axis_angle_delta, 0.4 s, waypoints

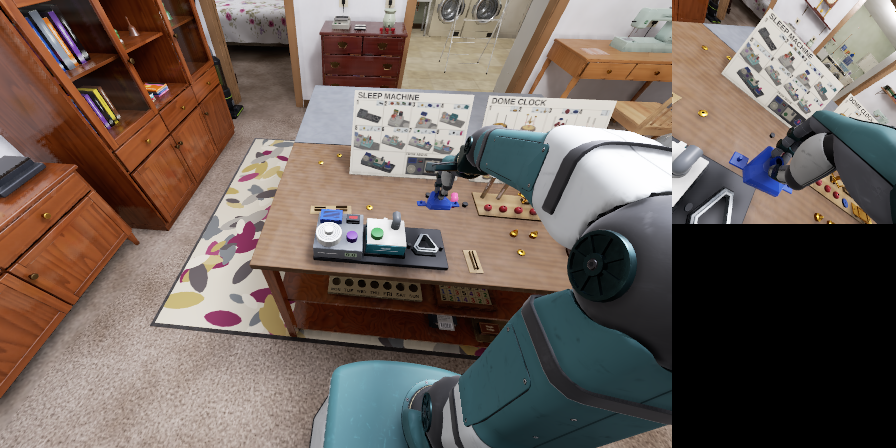R 553 -37 192, 0 0 -100, 99 -10 0, 9, tips 15 32 124, 24 56 126, 7 56 126. Base. Head 7 50. Camera 17 182 653, 64 8 -76, 12 -99 0

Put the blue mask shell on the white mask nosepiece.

position: -4.3 0.5 -6.0; rotation: 0.70 -0.04 -0.72 0.7; gripper: 0.0; thumb: 0.1 1.1 -0.3; index: -0.2 -0.6 -0.2; middle: 0.0 -0.6 -0.2
base: 0.0 0.0 0.0
head: 0.1 0.0
